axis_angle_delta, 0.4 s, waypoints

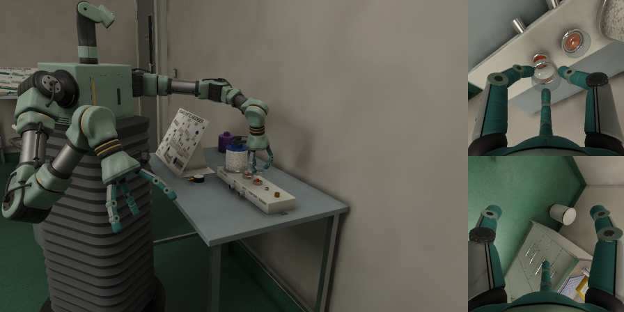R 504 -351 189, 53 0 -85, 70 -56 44, 142, tips 0 -82 147, 71 41 147, -71 41 147. L 607 281 129, 4 20 -98, -76 64 10, 45, tips 0 31 146, 26 -15 146, -26 -15 146. Base. Camera 951 -920 547, -34 89 -29, 93 37 5

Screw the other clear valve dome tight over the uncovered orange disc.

right position: 0.0 0.0 0.0; thumb: 0.0 0.0 0.0; index: 0.0 0.0 0.0; middle: 0.0 0.0 0.0
left position: 0.0 -0.1 -0.6; rotation: -0.69 -0.59 -0.43 0.1; gripper: 3.0; thumb: 0.0 -1.0 -0.3; index: -1.2 0.7 -0.5; middle: 1.2 0.8 -0.5
base: 0.0 0.0 0.0
